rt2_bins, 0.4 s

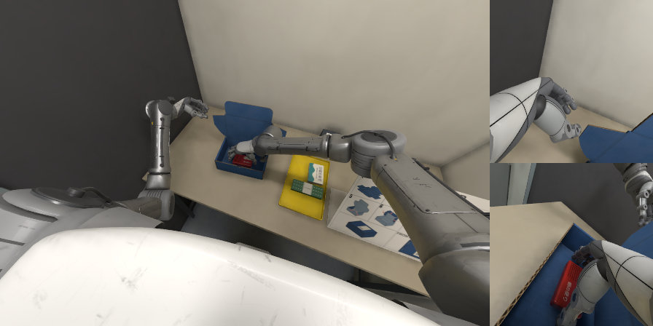R 565 165 805, 0 4 -100, -2 100 4, 104, tips 8 -13 131, 25 116 133, 7 116 134, -11 116 130. L 670 379 982, 32 -75 -58, -92 -39 0, 30, tips 15 -28 134, 25 -74 135, 6 -74 135, -11 -74 131. Base. Head 16 57. Camera 124 22 1498, 53 16 -84, 28 -96 0

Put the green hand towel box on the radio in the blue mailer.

0 129 128 151 128 128 128 1 128 130 128 128 129 127 128 128 128 128 128 128 128 128 128 128 128 128 181 128 128 128 128 128 128 128 128 128 128 128 128 128 128 128 128 128
